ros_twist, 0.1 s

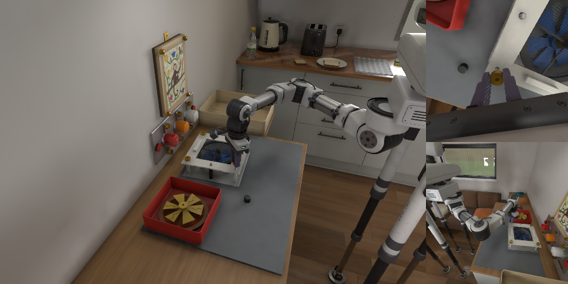R 698 97 126, 0 -1 -100, 65 -76 1, 22. Base. Camera 487 915 798, 29 -77 -57, -94 -34 0

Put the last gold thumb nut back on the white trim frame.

twist: {linear: {x: 0.000, y: 0.000, z: -0.015}, angular: {x: 0.00, y: 0.00, z: 0.00}}
gripper: {position: 0.000}
cmd_vel: {linear: {x: 0.000, y: 0.000}, angular: {z: 0.00}}
